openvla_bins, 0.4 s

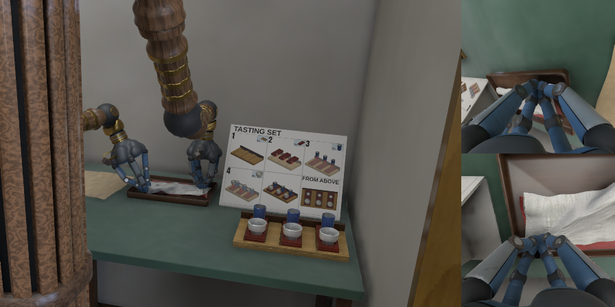R -106 116 1665, -7 96 28, -57 -27 77, 0, tips 0 -8 179, 11 0 180, 0 7 181, -11 0 180. L -311 116 1567, 43 89 18, -85 46 -25, 0, tips 0 9 181, 11 2 183, -1 -10 184, -10 0 184. Base. Camera 617, 6 -96 -28

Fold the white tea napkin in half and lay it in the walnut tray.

128 128 128 128 128 128 0 128 128 128 128 128 128 128 128 128 128 128 128 128 130 129 129 95 167 0 128 128 128 128 128 128 128 128 128 128 128 128 128 128 128
